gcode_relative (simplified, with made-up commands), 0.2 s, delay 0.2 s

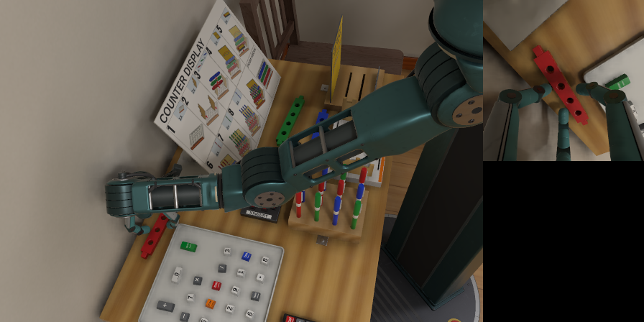R 546 -303 28, -1 0 -100, 35 94 0, 47, tips 0 -31 152, 28 16 152, -28 16 152. Base. Camera 517 260 936, -20 -54 -82, -87 48 -11

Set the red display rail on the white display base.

G91 G1 X0.5 Y0.0 Z-1.4 A0.0 B0.0 C0.0 S47.3
M100 (middle) 0.2 -0.1 0.9
